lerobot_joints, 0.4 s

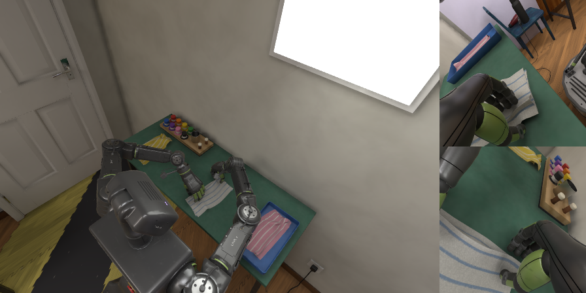R joints 79 -7 -87 44 100 -57 -40, 542 150 17, 0 -6 -100, 10 99 -6, 32, tips 15 24 124, 21 70 125, 4 70 125, -12 70 122, -28 73 109. L joints 69 63 -84 113 109 -54 -57, 371 167 17, 1 -7 -100, 7 100 -7, 34, tips 15 -22 125, 21 -72 125, 4 -72 125, -12 -72 122, -28 -74 109. Torso joints 333. Base. Camera -62 -336 1076, 54 44 -72, 67 -74 5
{"right_j1.pos": 78.5, "right_j2.pos": -7.3, "right_j3.pos": -87.0, "right_j4.pos": 43.6, "right_j5.pos": 99.6, "right_j6.pos": -57.3, "right_j7.pos": -40.3, "right_grip.pos": 33, "right_thumb_x.pos": 15.3, "right_thumb_y.pos": 23.5, "right_thumb_z.pos": 124.0, "right_index_x.pos": 21.1, "right_index_y.pos": 70.0, "right_index_z.pos": 125.2, "right_middle_x.pos": 4.2, "right_middle_y.pos": 70.2, "right_middle_z.pos": 125.4, "right_ring_x.pos": -12.3, "right_ring_y.pos": 70.1, "right_ring_z.pos": 121.9, "right_little_x.pos": -27.7, "right_little_y.pos": 72.5, "right_little_z.pos": 109.4, "left_j1.pos": 68.6, "left_j2.pos": 63.0, "left_j3.pos": -84.3, "left_j4.pos": 113.1, "left_j5.pos": 108.6, "left_j6.pos": -53.8, "left_j7.pos": -56.8, "left_grip.pos": 36, "left_thumb_x.pos": 14.8, "left_thumb_y.pos": -22.1, "left_thumb_z.pos": 124.6, "left_index_x.pos": 20.9, "left_index_y.pos": -71.6, "left_index_z.pos": 125.3, "left_middle_x.pos": 4.1, "left_middle_y.pos": -71.6, "left_middle_z.pos": 125.4, "left_ring_x.pos": -12.3, "left_ring_y.pos": -71.8, "left_ring_z.pos": 121.9, "left_little_x.pos": -27.8, "left_little_y.pos": -74.2, "left_little_z.pos": 109.5, "t1.pos": 333.4, "forward.pos": 0.0, "left.pos": 0.0, "turn_left.pos": 0.0}

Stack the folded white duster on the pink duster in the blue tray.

{"right_j1.pos": 78.0, "right_j2.pos": -7.4, "right_j3.pos": -86.9, "right_j4.pos": 42.9, "right_j5.pos": 99.5, "right_j6.pos": -57.1, "right_j7.pos": -41.0, "right_grip.pos": 33, "right_thumb_x.pos": 15.5, "right_thumb_y.pos": 23.2, "right_thumb_z.pos": 124.0, "right_index_x.pos": 21.1, "right_index_y.pos": 70.2, "right_index_z.pos": 125.2, "right_middle_x.pos": 4.2, "right_middle_y.pos": 70.4, "right_middle_z.pos": 125.5, "right_ring_x.pos": -12.3, "right_ring_y.pos": 70.1, "right_ring_z.pos": 121.9, "right_little_x.pos": -27.5, "right_little_y.pos": 72.9, "right_little_z.pos": 109.4, "left_j1.pos": 68.3, "left_j2.pos": 62.6, "left_j3.pos": -84.4, "left_j4.pos": 112.5, "left_j5.pos": 108.6, "left_j6.pos": -53.7, "left_j7.pos": -57.2, "left_grip.pos": 36, "left_thumb_x.pos": 14.8, "left_thumb_y.pos": -21.6, "left_thumb_z.pos": 124.8, "left_index_x.pos": 20.9, "left_index_y.pos": -71.8, "left_index_z.pos": 125.3, "left_middle_x.pos": 4.2, "left_middle_y.pos": -71.6, "left_middle_z.pos": 125.7, "left_ring_x.pos": -12.4, "left_ring_y.pos": -71.7, "left_ring_z.pos": 122.0, "left_little_x.pos": -27.7, "left_little_y.pos": -74.0, "left_little_z.pos": 109.5, "t1.pos": 333.3, "forward.pos": 0.1, "left.pos": -0.1, "turn_left.pos": 0.0}
